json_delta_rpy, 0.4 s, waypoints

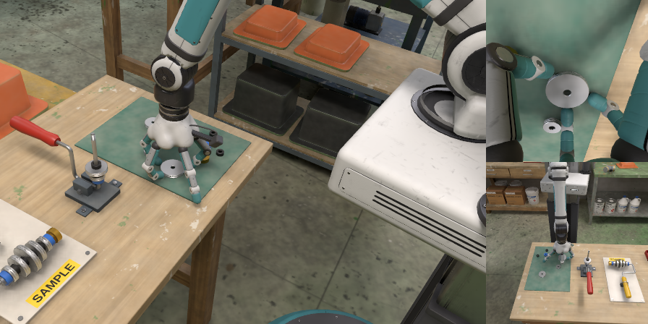R 533 114 5, -1 0 -100, 68 74 -1, 58, tips 0 -37 138, 112 -37 129, 21 29 138, -21 30 137, -112 -36 129. Base. Camera 27 708 709, 37 -66 -65, -81 -57 12

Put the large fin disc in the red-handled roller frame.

{"arm": {"position": {"x": -0.6, "y": 0.2, "z": -4.1}, "rotation": {"roll": 0.0, "pitch": -0.2, "yaw": 0.3}, "grip": 0.29, "thumb": {"thumb_x": 0.0, "thumb_y": 3.6, "thumb_z": -1.9}, "index": {"index_x": -0.5, "index_y": 0.0, "index_z": 0.1}, "middle": {"middle_x": -1.6, "middle_y": -2.9, "middle_z": -3.8}, "ring": {"ring_x": 4.4, "ring_y": -6.0, "ring_z": -4.6}, "little": {"little_x": -0.4, "little_y": 0.1, "little_z": -0.4}}, "base": {"forward": -0.5, "left": 0.0, "turn_left": 0.0}}
